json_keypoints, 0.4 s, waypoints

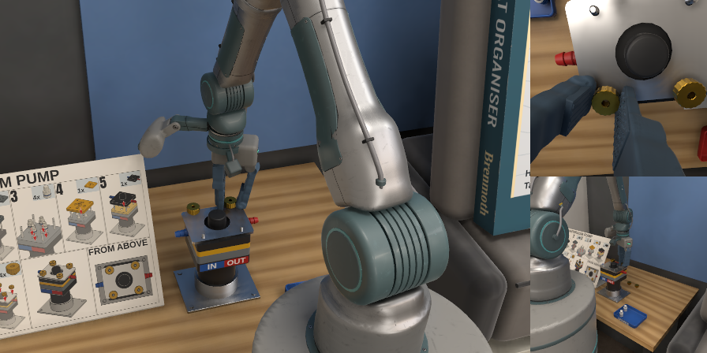R 505 100 182, 1 0 -100, 32 95 0, 23. Base. Camera -619 366 1086, 77 -24 -59, -26 -96 5
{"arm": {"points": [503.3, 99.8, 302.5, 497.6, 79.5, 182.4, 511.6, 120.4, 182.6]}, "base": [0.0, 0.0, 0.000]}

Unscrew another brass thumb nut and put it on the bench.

{"arm": {"points": [495.3, 98.9, 302.3, 502.8, 84.6, 182.3, 488.0, 113.3, 182.3]}, "base": [0.2, -0.1, 0.000]}
